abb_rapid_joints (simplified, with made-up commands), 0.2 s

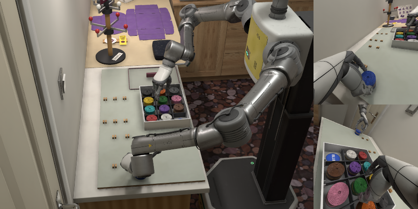R joints 43 57 -71 131 32 -55 44, 509 -115 81, 0 0 -100, 70 72 0, 41, tips 12 10 134, 16 88 135, 7 46 74, -11 44 66. L joints 63 62 -83 70 142 -48 -44, 655 334 53, -30 -31 -90, -72 70 0, 31, tips 13 -17 134, 17 -81 135, 7 -47 79, -11 -43 71. Torso joints 780. Base. Camera 698 1384 1217, -8 -78 -62, -99 10 0
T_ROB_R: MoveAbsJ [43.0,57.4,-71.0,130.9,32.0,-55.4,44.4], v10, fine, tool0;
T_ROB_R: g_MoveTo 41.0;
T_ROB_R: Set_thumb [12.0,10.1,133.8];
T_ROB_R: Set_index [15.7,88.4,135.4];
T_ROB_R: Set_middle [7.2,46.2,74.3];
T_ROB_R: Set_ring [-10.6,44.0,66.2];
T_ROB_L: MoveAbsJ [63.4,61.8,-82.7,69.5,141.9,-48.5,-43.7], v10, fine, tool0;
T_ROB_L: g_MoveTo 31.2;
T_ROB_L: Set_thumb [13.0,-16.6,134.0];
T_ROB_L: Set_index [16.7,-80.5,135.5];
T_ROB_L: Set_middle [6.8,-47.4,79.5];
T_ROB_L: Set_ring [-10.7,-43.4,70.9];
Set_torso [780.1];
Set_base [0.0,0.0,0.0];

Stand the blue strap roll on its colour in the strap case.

T_ROB_R: MoveAbsJ [44.1,58.1,-70.5,131.9,33.6,-56.1,44.5], v60, fine, tool0;
T_ROB_R: g_MoveTo 39.8;
T_ROB_R: Set_thumb [12.3,11.3,133.8];
T_ROB_R: Set_index [16.5,89.0,135.4];
T_ROB_R: Set_middle [7.2,47.0,78.5];
T_ROB_R: Set_ring [-10.6,44.0,70.2];
T_ROB_L: MoveAbsJ [63.5,61.7,-82.7,69.5,141.9,-48.4,-43.6], v10, fine, tool0;
T_ROB_L: g_MoveTo 15.3;
T_ROB_L: Set_thumb [14.0,-32.6,131.0];
T_ROB_L: Set_index [18.7,-62.5,131.4];
T_ROB_L: Set_middle [6.8,-47.4,75.9];
T_ROB_L: Set_ring [-10.7,-43.1,68.3];
